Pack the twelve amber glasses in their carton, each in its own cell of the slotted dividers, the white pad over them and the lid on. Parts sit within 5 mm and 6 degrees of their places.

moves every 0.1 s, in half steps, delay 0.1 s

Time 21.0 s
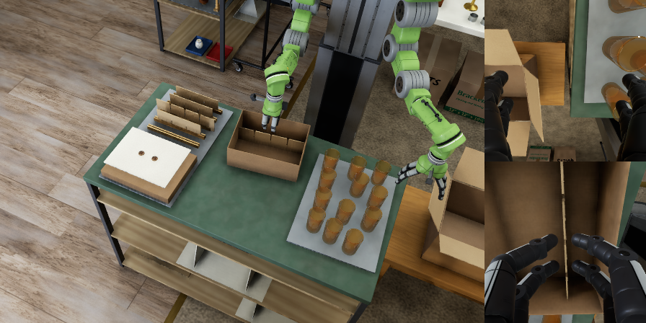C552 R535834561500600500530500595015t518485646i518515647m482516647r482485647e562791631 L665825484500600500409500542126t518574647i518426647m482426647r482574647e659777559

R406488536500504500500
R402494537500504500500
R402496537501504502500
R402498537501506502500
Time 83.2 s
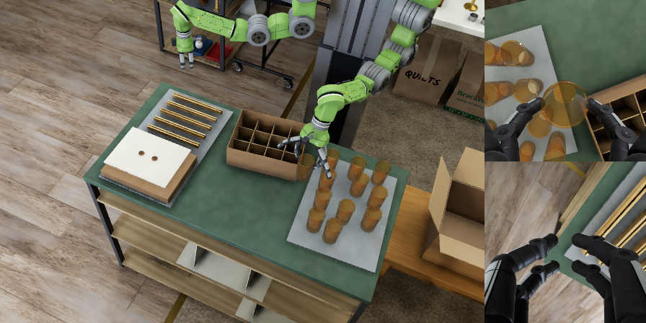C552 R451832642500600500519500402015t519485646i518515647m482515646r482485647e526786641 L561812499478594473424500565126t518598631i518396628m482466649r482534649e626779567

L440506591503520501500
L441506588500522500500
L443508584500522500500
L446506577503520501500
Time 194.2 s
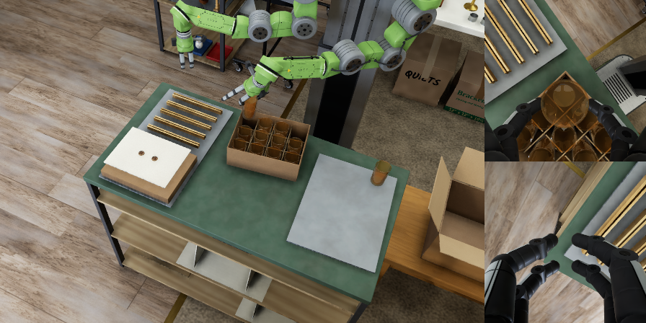C552 R451832642500600500519500402015t519485646i518515647m482515646r482485647e527781641 L516815577478589540588500548126t518598631i518396628m482466648r482535648e603767579

L504528499
L504540499
L503550501
L503560501
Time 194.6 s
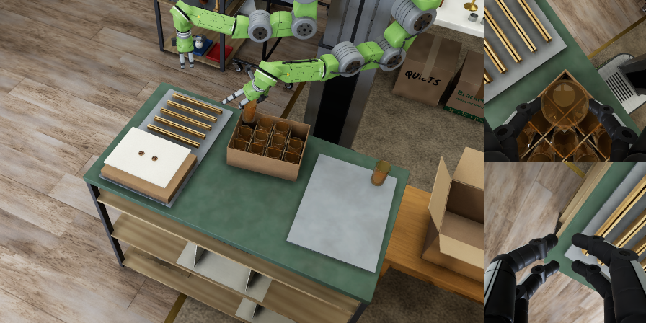C552 R451832642500600500519500402015t519485646i518515647m482515646r482485647e527781641 L517821577479589540588500547126t518598631i518396628m482466648r482535648e603769579

L504560502
L506554501
L504546502
L504538499
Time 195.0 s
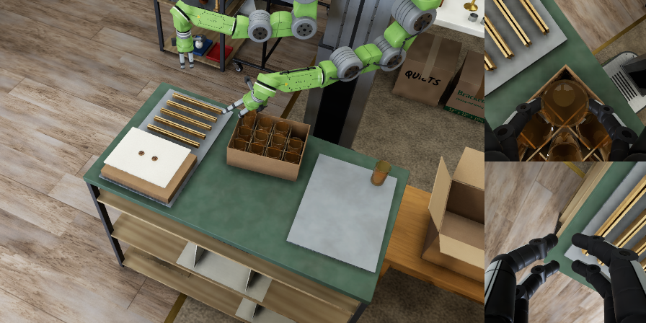C552 R451832642500600500519500402015t519485646i518515647m482515646r482485647e527781641 L517836577479589540588499547126t518598631i518396628m482466648r482535648e603776579

L503522501
L503508501
hold
hold
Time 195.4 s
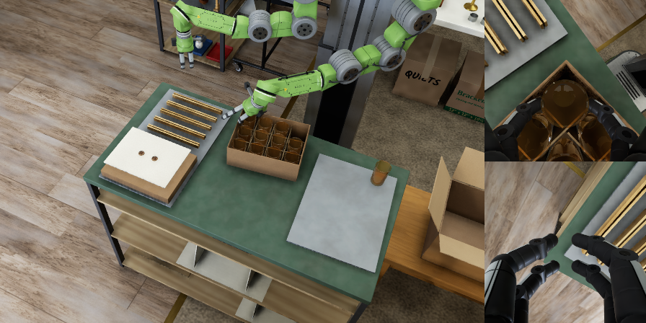C552 R451832642500600500519500402015t519485646i518515647m482515646r482485647e527781641 L517840577479589540588500547126t518598631i518396628m482466648r482535648e602777579

hold
hold
hold
L504496502
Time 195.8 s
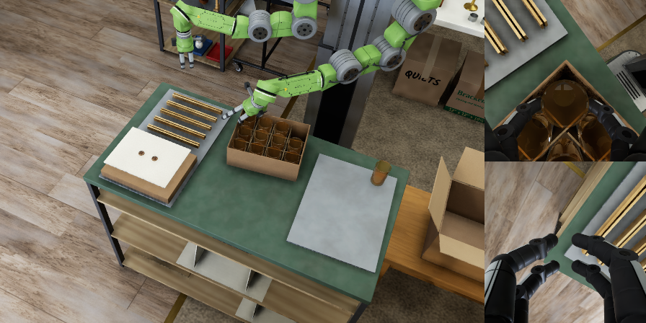C552 R451832642500600500519500402015t519485646i518515647m482515646r482485647e527781641 L517840577479589540588500548126t518598631i518396628m482466648r482535648e603777579

hold
L503496501
hold
hold
L504504502501500502500e497492499
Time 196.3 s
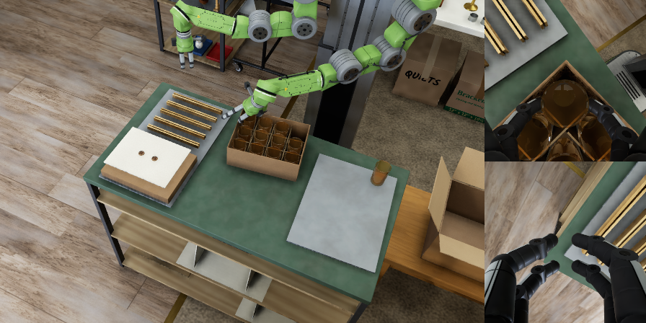C552 R451832642500600500519500402015t519485646i518515647m482515646r482485647e527781641 L517840577479589540588500548126t518598631i518396628m482466648r482535648e603777579

Re497494499 L504512502e497498499
L503514501
L503512501
L503506501
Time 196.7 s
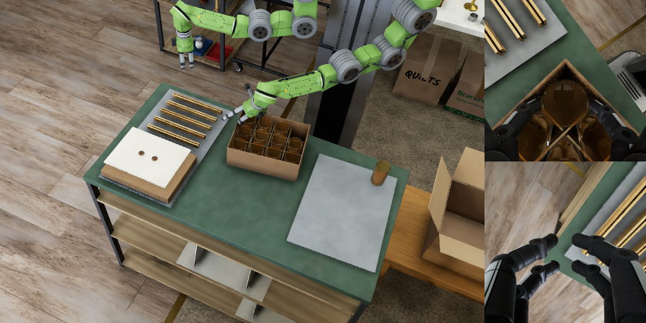C552 R451833642500600500519500402015t519485646i518515647m482515646r482485647e528781641 L517843577478589540588500548126t518598631i518396628m482466648r482535648e603777579

hold
L504500502
hold
Lm500496500r500502500
Lm500493500r500504500
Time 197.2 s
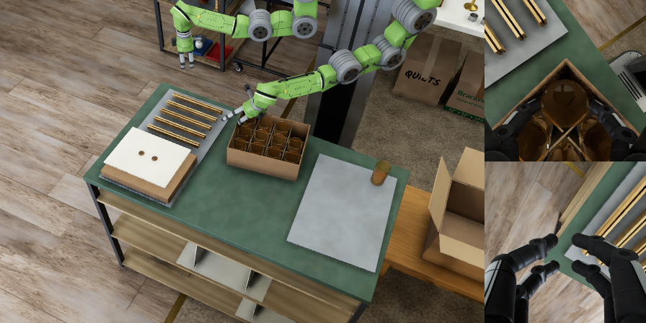C552 R451832642500600500519500402015t519485646i518515647m482515646r482485647e528781641 L517843577478589540588500548126t518598631i518396628m482466648r482535648e602777579

Lm500490500r500505500
Lm500490499
hold
Lm500494500r500502500
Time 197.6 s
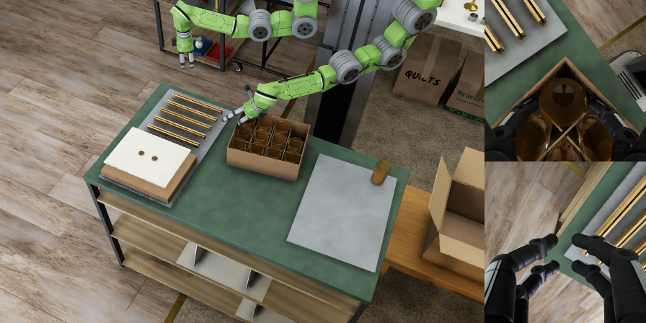C552 R451832642500600500520500402015t519485646i518515647m482515646r482485647e528781641 L517843577478589540588500548126t518598631i518396628m482461648r482537648e603777579

Lm500496500
Lm500498501r500501500
Lm500501501
Lm500503502r500500501
L501498502500500500500m500503500r500499500
Lm500503499
Lm500503497
L504496502m500501497
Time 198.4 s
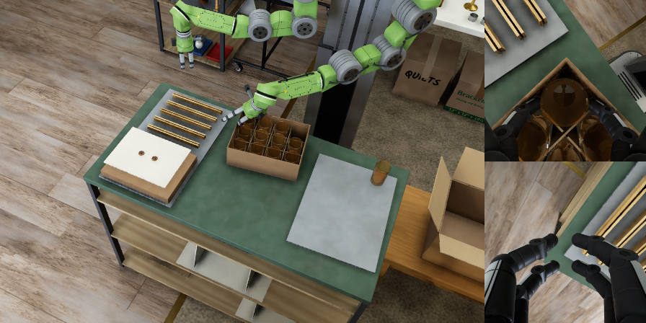C552 R451833642500600500519500402015t519485646i518515647m482515646r482485647e527781641 L517843577478589540588500548126t518598631i518396628m482465648r482536649e603777579

L503480501m500499498
L503464501m500497499
L503454501m500496502
L504456502m500498502
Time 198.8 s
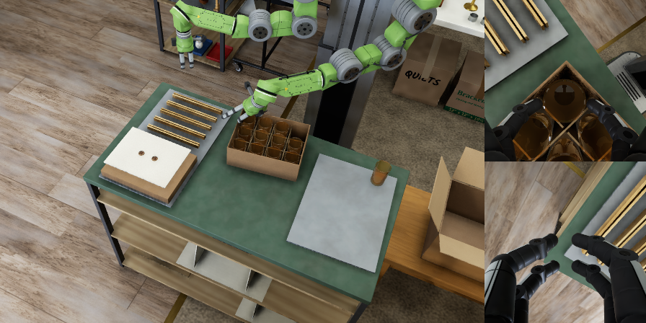C552 R451832642500600500519500402015t519485646i518515647m482515646r482485647e528781641 L517837577478589540588500548126t518598631i518396628m482462647r482536648e603775579

L504472502m500500501r500501499
hold
Lm500501499r500501499
Lr500501499
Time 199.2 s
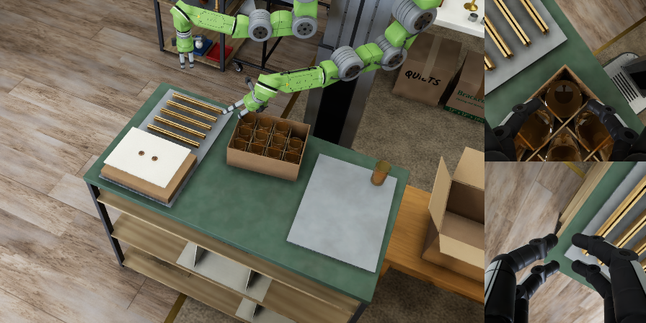C552 R451832642500600500519500402015t519485646i518515647m482515646r482485647e528781641 L517834577478589540588500548126t518598631i518396628m482462647r482537648e603774579

L503498501
B496496502
B490488505
B483479509
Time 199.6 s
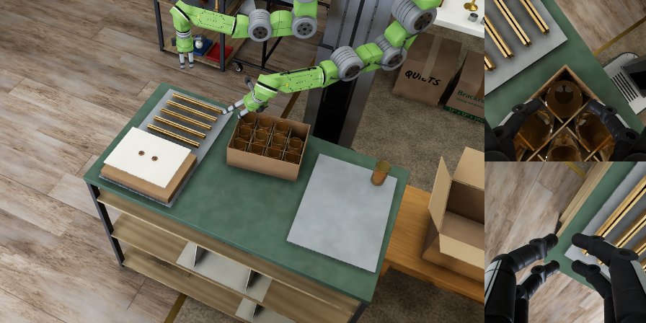C552 R450832643500600500520500402015t519485646i518515647m482515646r482485647e526781643 L517834578478589541587500549126t518598631i518396628m482462647r482537647e602774582

B477472513
B471465516
B467458519
B463453521
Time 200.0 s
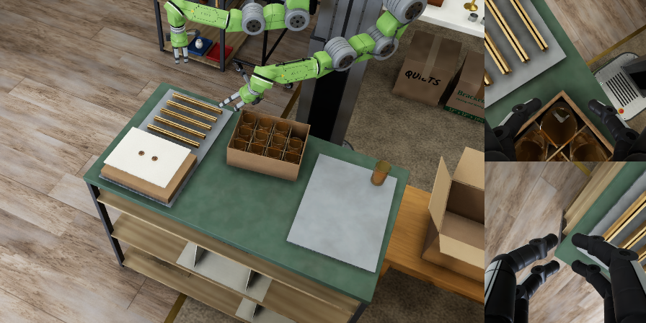C552 R443832651500600500524500403015t519485646i518515647m482515646r482485647e520781652 L512833590476589539586500552126t518598631i518396628m482462647r482537647e599774593

B460451522
B459450523
B459449523
B460450522
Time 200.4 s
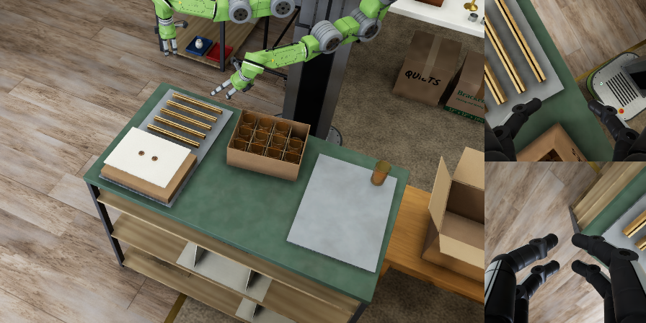C552 R427832666500600500531500405015t519485646i518515647m482515646r482485647e504781674 L501833610473589537581500558126t518598631i518396628m482462647r482537647e586774622

L503498501 B462452521
B466456520
B470462517
B475470514
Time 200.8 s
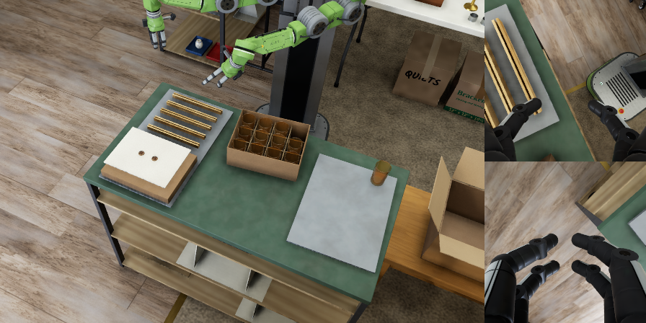C552 R414833676500600500537500407015t519485646i518515647m482515646r482485647e490781689 L491833625471589535578500563126t518598631i518396628m482462647r482537647e576773642

B481477511
B487485507
B494493503
hold
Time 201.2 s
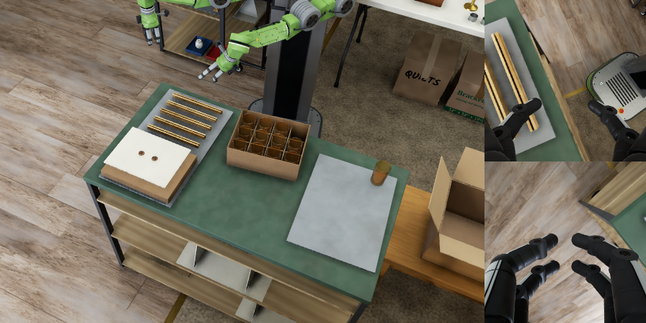C552 R410832680500600500539500408015t519485646i518515647m482515646r482485647e486781695 L488833631470589535576500565126t518598631i518396628m482462647r482537647e572774650

hold
hold
hold
hold
